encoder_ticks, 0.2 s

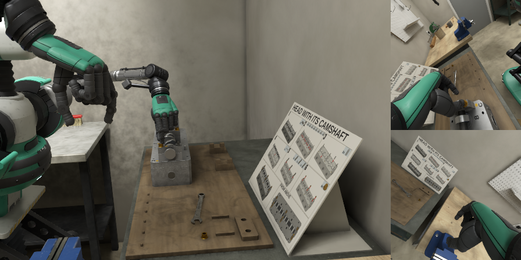R joints 112 88 -47 120 -81 107 -147, 347 -346 1215, 0 0 -100, 100 1 0, 30, tips 15 16 125, 15 78 126, 6 44 74, -10 40 66, -22 39 59. L joints 124 69 -106 113 127 -62 -41, 439 165 1026, 1 -5 -100, -18 98 -5, 7, tips 19 -31 124, 15 -62 125, 7 -44 65, -9 -42 57, -22 -41 52. Torso joints 222. Base. Camera 492 -945 1341, 5 97 -26, 100 -6 -5
3317,3044,1513,3418,1127,3262,380,30,15,16,125,15,78,126,6,44,74,-10,40,66,-22,39,59,3457,2831,847,3335,3487,1339,1578,7,19,-31,124,15,-62,125,7,-44,65,-9,-42,57,-22,-41,52,222,0,0,2048

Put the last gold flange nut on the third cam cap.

3317,3044,1513,3418,1127,3261,379,30,15,16,125,15,78,126,6,44,74,-10,40,66,-21,39,60,3448,2760,854,3326,3457,1393,1661,9,16,-29,124,15,-63,125,6,-43,70,-10,-41,63,-21,-40,55,222,0,0,2048
